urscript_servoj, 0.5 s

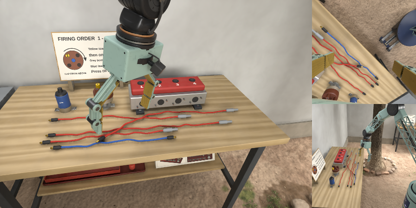R joints 46 38 102 14 46 86, 592 -494 208, 7 18 -98, -62 78 10, 176. Torso joints 157. Base. Camera 149 -496 569, 80 -17 -58, -19 -98 3
servoj([0.7978, 0.6621, 1.7772, 0.2399, 0.7991, 1.5001])
rq_move(0)
set_torso([0.157])
set_base([0.000, 0.000, 0.0000])

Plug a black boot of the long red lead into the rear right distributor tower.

servoj([0.7654, 0.7998, 1.5650, 0.2677, 1.0785, 1.0410])
